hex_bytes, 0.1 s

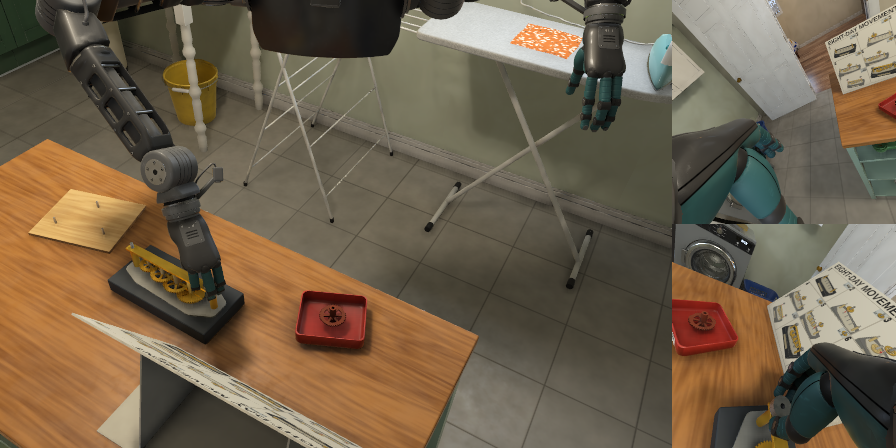R -204 803 697, 0 100 0, 45 0 -90, 22, tips 15 27 124, 24 64 126, 6 65 125, -10 41 66. L 452 528 895, 0 100 0, 3 0 100, 96, tips 15 12 123, 21 -106 124, 4 -106 125, -13 -107 122. Base. Camera 906, 2 68 73, 100 -3 0

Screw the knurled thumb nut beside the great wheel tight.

8057F980781B81392FCBA8007F37F880B7D67F58007E4800800800800800800800800800800000800800800800800800800800800800800800800800800
